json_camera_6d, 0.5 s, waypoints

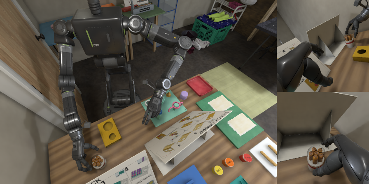R -241 352 657, 51 68 53, -16 68 -71, 82, tips 15 -2 125, 23 95 127, 6 95 125, -10 40 66, -22 39 60. L 44 150 727, -33 84 44, 23 -38 90, 82, tips 15 3 123, 21 -95 126, 4 -94 125, -10 -38 59, -21 -37 54. Base. Camera 830, -4 -58 -81
{"right": {"position": [-0.241, 0.352, 0.657], "rotation": [0.845, -0.276, -0.459, -0.163, 0.684, -0.711], "gripper": 0.082, "thumb": [0.015, -0.002, 0.125], "index": [0.023, 0.095, 0.127], "middle": [0.006, 0.095, 0.125], "ring": [-0.010, 0.040, 0.066], "little": [-0.022, 0.039, 0.060]}, "left": {"position": [0.044, 0.150, 0.727], "rotation": [-0.918, -0.391, 0.067, 0.227, -0.379, 0.897], "gripper": 0.082, "thumb": [0.015, 0.003, 0.123], "index": [0.021, -0.095, 0.126], "middle": [0.004, -0.094, 0.125], "ring": [-0.010, -0.038, 0.059], "little": [-0.021, -0.037, 0.054]}, "base": [0.000, 0.000, 0.000]}

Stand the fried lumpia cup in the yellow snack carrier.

{"right": {"position": [-0.222, 0.378, 0.678], "rotation": [0.845, -0.275, -0.459, -0.165, 0.682, -0.712], "gripper": 0.074, "thumb": [0.015, 0.005, 0.124], "index": [0.024, 0.103, 0.125], "middle": [0.006, 0.085, 0.125], "ring": [-0.010, 0.040, 0.066], "little": [-0.021, 0.040, 0.060]}, "left": {"position": [0.044, 0.150, 0.727], "rotation": [-0.918, -0.392, 0.068, 0.228, -0.378, 0.897], "gripper": 0.082, "thumb": [0.015, 0.003, 0.123], "index": [0.021, -0.095, 0.126], "middle": [0.004, -0.094, 0.125], "ring": [-0.010, -0.038, 0.058], "little": [-0.021, -0.037, 0.054]}, "base": [0.000, 0.000, 0.000]}
